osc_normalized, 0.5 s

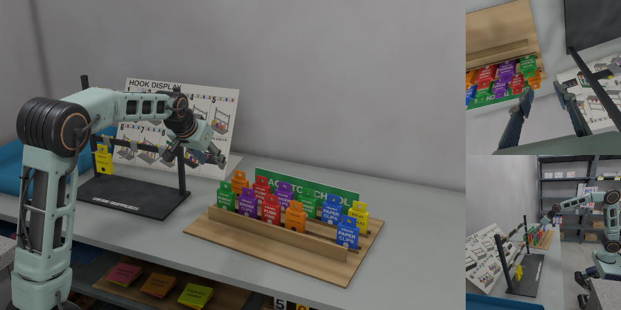R 651 -7 173, 64 -1 -77, 3 100 1, 52. Base. Camera -437 -622 780, 81 41 -43, 45 -89 -1

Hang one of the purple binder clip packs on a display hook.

[0.173, -0.701, -0.112, -0.005, -0.002, -0.041, 0.25, 0.000, 0.000, 0.000]
